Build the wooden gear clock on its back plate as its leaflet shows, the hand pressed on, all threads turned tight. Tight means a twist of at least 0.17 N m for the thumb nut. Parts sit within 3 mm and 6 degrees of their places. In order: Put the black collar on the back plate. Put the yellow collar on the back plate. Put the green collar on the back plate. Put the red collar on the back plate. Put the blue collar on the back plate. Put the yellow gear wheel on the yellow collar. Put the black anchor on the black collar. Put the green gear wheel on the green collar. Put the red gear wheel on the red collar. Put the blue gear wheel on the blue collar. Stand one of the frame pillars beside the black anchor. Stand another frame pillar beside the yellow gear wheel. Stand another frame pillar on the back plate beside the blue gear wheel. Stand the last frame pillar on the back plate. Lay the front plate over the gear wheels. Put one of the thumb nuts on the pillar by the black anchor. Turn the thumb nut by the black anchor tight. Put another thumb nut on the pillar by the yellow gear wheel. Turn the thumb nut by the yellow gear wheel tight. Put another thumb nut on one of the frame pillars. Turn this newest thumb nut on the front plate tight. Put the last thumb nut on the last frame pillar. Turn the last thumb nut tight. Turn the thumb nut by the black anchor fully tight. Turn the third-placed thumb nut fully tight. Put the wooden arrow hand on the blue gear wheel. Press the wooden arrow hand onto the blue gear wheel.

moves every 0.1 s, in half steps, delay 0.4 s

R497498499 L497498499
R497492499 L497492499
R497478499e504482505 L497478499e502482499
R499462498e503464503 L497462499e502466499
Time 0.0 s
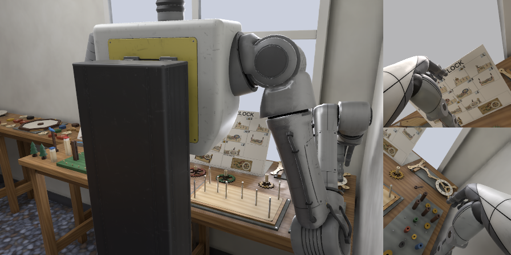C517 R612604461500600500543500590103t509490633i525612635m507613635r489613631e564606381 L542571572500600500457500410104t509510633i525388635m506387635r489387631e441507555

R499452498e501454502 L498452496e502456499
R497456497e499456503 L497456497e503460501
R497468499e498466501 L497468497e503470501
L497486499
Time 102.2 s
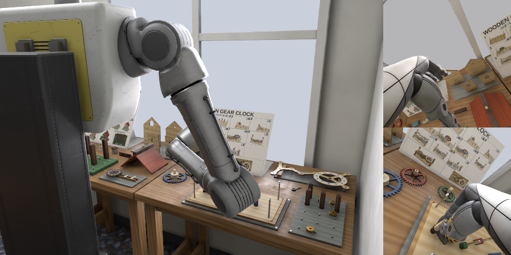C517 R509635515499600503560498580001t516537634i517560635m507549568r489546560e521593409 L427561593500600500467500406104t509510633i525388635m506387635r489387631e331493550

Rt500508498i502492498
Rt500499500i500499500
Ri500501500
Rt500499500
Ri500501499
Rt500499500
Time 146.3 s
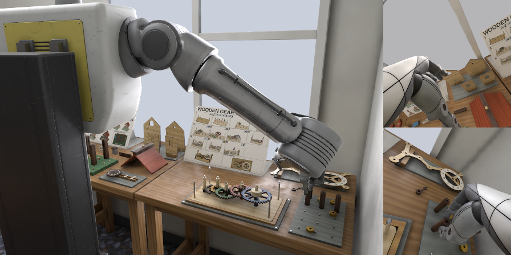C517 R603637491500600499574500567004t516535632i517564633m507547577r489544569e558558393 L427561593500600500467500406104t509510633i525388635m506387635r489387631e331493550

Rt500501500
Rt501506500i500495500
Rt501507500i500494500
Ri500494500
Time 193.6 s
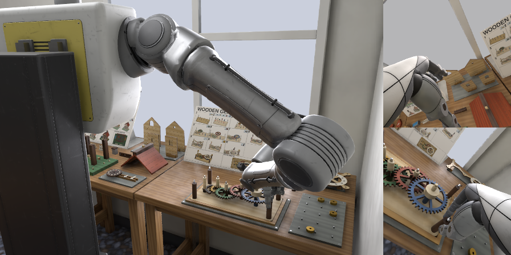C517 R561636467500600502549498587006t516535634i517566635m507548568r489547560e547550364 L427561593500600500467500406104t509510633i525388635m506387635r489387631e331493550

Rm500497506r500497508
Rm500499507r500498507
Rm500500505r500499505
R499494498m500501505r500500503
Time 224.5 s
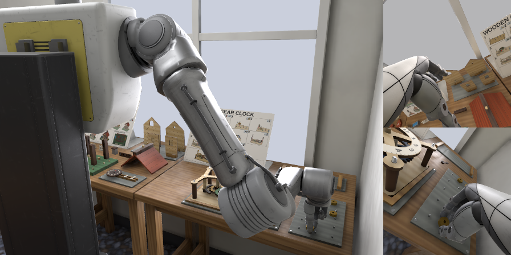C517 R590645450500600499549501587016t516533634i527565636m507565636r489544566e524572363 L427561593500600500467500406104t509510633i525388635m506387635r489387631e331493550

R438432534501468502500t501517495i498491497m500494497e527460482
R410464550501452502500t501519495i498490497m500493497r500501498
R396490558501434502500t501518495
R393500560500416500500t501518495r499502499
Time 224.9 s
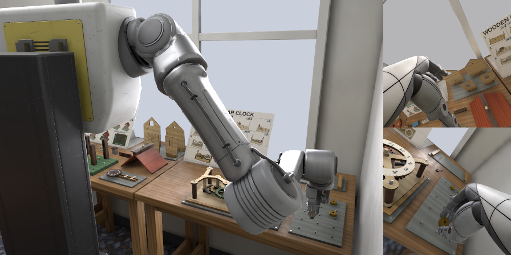C517 R589629451500600499546500589016t515532634i526565636m507565635r489545563e528564357 L427561593500600500467500406104t509510633i525388635m507387635r489387631e331493550

R400500557501408502500t501518494e601430540
R407500552501404502500t501518494e603434561
R414498549502404504500t501517495e594452580
R419496545502404504500t501517495i498489496e580472592
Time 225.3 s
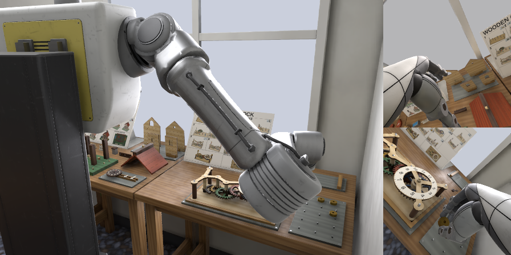C517 R571623461501600499511501599016t516533634i526565636m507565635r489546561e538555358 L427561593500600500467500406104t509510633i525388635m506387635r489387631e331493550

R423496543501404502500t501517495
R426496542501404502500t501517495
R430496540499404503500t501517495
R432498539499404503500t501518495
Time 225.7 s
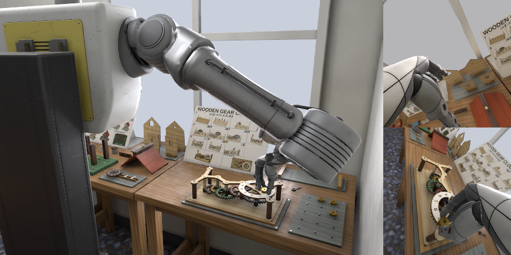C517 R553623471501600499447501585016t516533634i526565636m507565635r488547560e556545372 L427561593500600500467500406104t509510633i525388635m506387635r489387631e331493550

R434498538501404502500t501518495
R434498538501404502500t501518495
R435496536498404501500t501518495
R437496535498404501500t501518495
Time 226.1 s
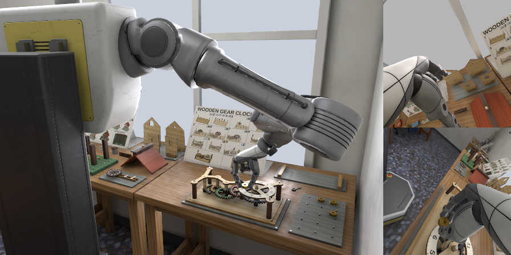C517 R536623480501600500403501525016t516533634i526565636m507565635r488547560e565548394 L427561593500600500467500406104t509510633i525388635m507387635r489387631e331493550

R441498535500404500500t501518495
R441498535500404500500t501518495
R441498535500404500500t501518494e480500638
R440498534500404500500t501518494e489464650
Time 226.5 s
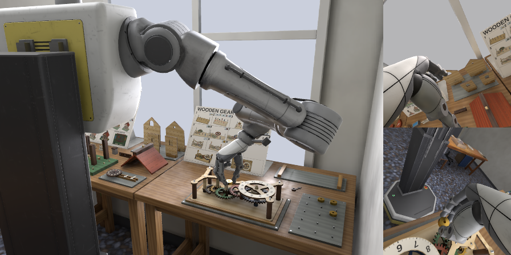C517 R525623487500600500406500467016t516533634i526565636m507564635r488547560e565555419 L427561593500600500467500406104t509510633i525388635m507387635r489387631e331493550

R444496532500406500500t501518495e489440656
R446496531500406500500t501518495e478432654
R449498528500406500500t501518495e461436646
R451498527499406498500t501518495e448442636
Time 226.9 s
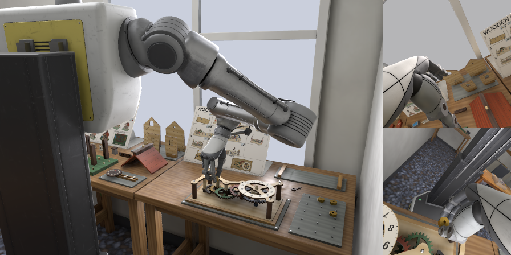C517 R512623495500600501454500411016t516533634i526565636m507565635r488547560e562554446 L427561593500600500467500406104t509510633i525388635m507387635r489387631e331493550

R459506521499422498500t501518495e447466602
R470518512500448500500t501518495e455490564
R484524504500472500500t501518495e471500534
Rt501518495
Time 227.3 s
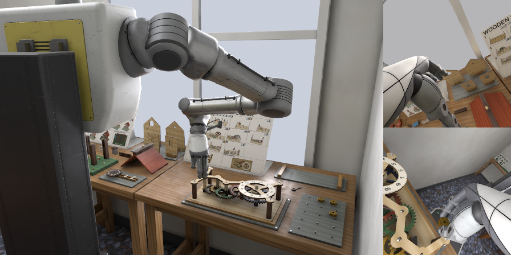C517 R503623500500600500511500401016t516533634i526565636m507565635r488547560e555542475 L427561593500600500467500406104t509510633i525388635m506387635r489387631e331493550

R499502498t501518494
Rt500513496i498492498m499496499
Rt500513496
Rt500513497
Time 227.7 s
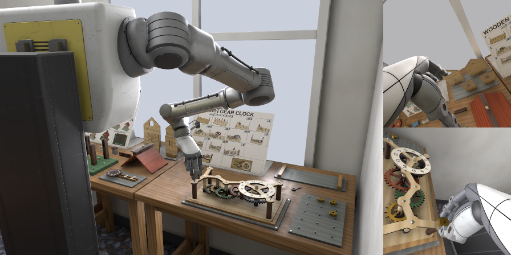C517 R497627503500600500544500410016t516533634i526565636m507564635r488547560e549540484 L426561593500600500467500406104t509510633i525388635m506387635r489387631e331493550

R500500496t500512497m500495498
R501502493t500512497i499491497
R501504491t500513496
Rt500513496
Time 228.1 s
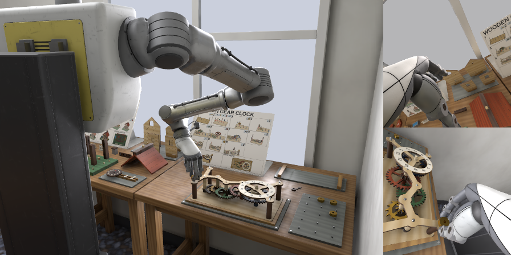C517 R497627503500600500544500410016t516533634i526566636m506565636r488547560e549540484 L427561593500600500467500406104t509510633i525388635m506387635r489387631e331493550

R500504496t500513496
R499506498t500513496
R498508496t500513496
R500506496t500513496m500496498
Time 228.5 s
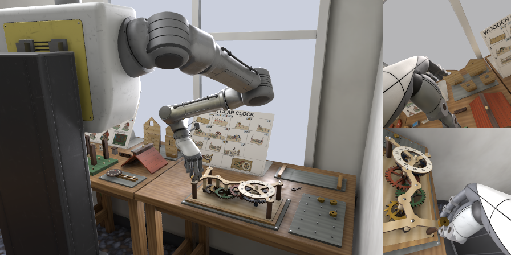C517 R497628502500600500544500410016t516532634i526565636m507565636r488547560e549541483 L427561593500600500467500406104t509510633i525388635m506387635r489387631e331493550

Rt500515496m500496498
Rt500517495i498491497m500495498
Rt501519495
Rt501519494
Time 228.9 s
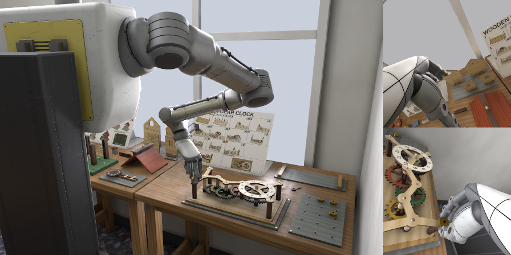C517 R497629502500600500544500410016t516532634i527565636m507564635r488547560e548541483 L427561593500600500467500406104t509510633i525388635m506387635r489387631e331493550

R498502496501524502500t501519494i498491497
R498502496501566502500t501518495
R499502498501600502500t501518495i497490497
R501502497501614502500t501518495
R499502498501618502500t501518494
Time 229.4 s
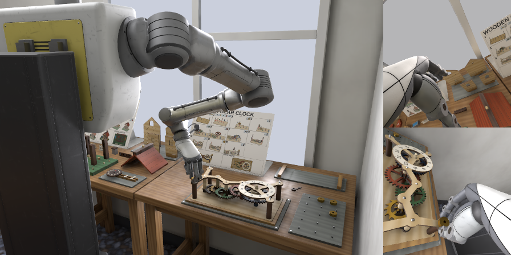C517 R497629502500600500539500408015t516532634i527565636m507564635r488547560e549542483 L426561593500600500467500406104t509510633i525388635m506387635r489387631e331493550

R499502498501616502500t501518494
R499502498501616502500t501518494e544502414
R499502498501616502500t501518494
R501502497501616502500t500518495
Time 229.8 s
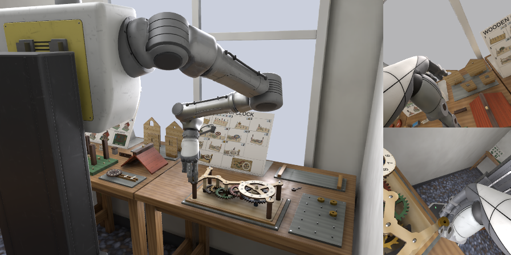C517 R497629503501600501457501410015t516532634i526565636m507564635r488547560e557544471 L427561593500600500467500406104t509510633i525388635m507387635r489387631e331493550

R501502497501616502500t500518495
R501502497501616502500t500519495
R501502497503616501500t500519495
R501502497503616501500t500519495
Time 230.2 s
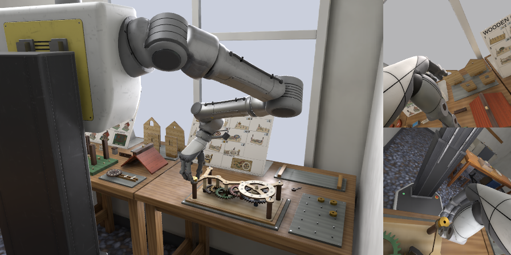C517 R497629503501600500405501468016t516532634i526564636m507564635r488547560e565544452 L427561593500600500467500406104t509510633i525388635m506387635r489387631e331493550

R498502496503616501500t500518494e457590360
R497502497503616501500t500518494
R498502496503616501500t500519494
R498502496504616498500t500519495
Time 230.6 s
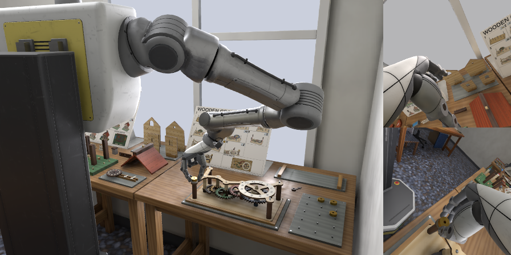C517 R498629503501600499407502537016t516532634i526565636m507564635r488547560e568549429 L427561593500600500467500406104t509510633i525388635m506387635r489387631e331493550

R498502496503618497500t500519495
R498502496501618497500t500519495
R498502496501618497500t500519494
R498502496501616497500t500518494
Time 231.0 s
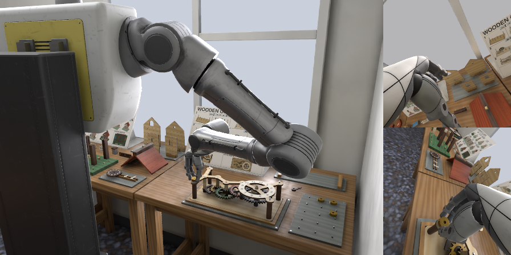C517 R498629503499600499462501592016t515532634i526564636m507564635r488547560e548573403 L427561593500600500467500406104t509510633i525388635m507387635r489387631e331493550

R498502496499616498500t500518494e307564535
R498502496497616499500t500518494e369540565
R498502496498616496500t500518494e410526585
R499500498498616496500t500517495i498488496e403518595
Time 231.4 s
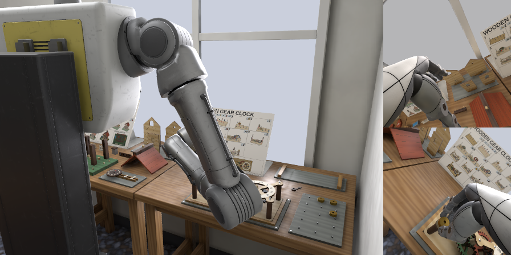C517 R498629503499600500541501591016t516532634i526565636m507564635r488547560e509595396 L427561593500600500467500406104t509510633i525388635m506387635r489387631e331493550

R498500496499616498500t500518495e395510602
R497500497497592499500t500518494i499489496e434502586
R497500497497550499500t500518494
Rt499517495
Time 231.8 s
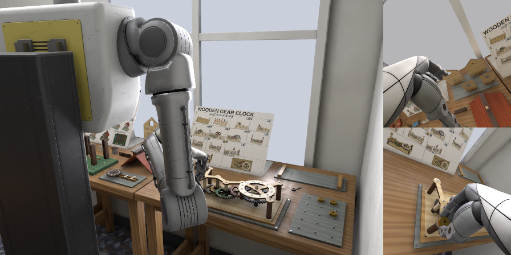C517 R498629502499600500594501533016t516533634i526565636m507564635r488547560e485601409 L427561593500600500467500406104t509510633i525388635m507387635r489387631e331493550

Rt499516495
Rt499516495i497489496
Rt499508498i498494498m500497499
Rt500501500i500500501m500500501
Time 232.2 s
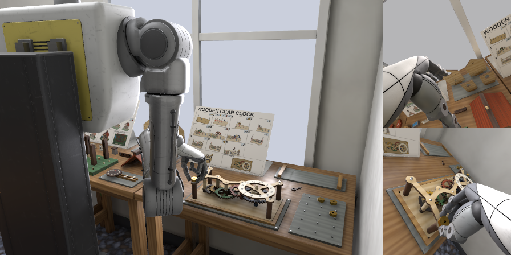C517 R498629502499600500600501492015t516534634i528565636m507565635r488547560e476601420 L426561593500600500467500406104t509510633i525388635m506387635r489387631e331493550

Rt500499500i500501500m500501500
hold
Rt500499500i500500499m500501499
Rt500499500i500501500
